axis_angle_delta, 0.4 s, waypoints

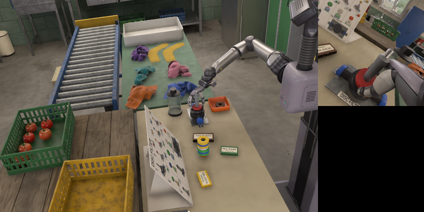R 493 -277 77, 0 36 -93, 100 0 0, 52, tips 13 7 105, 20 72 106, 5 71 105, -8 36 47. Base. Camera 750 1170 1093, -2 -83 -56, -99 10 -10

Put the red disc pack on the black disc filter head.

position: 0.0 0.0 -0.1; rotation: 0.45 0.89 -0.09 0.1; gripper: 7.4; thumb: 0.0 -1.0 0.0; index: 0.0 0.9 0.0; middle: 0.0 1.5 0.0; ring: 0.0 -0.2 0.5
base: 0.0 0.0 0.0
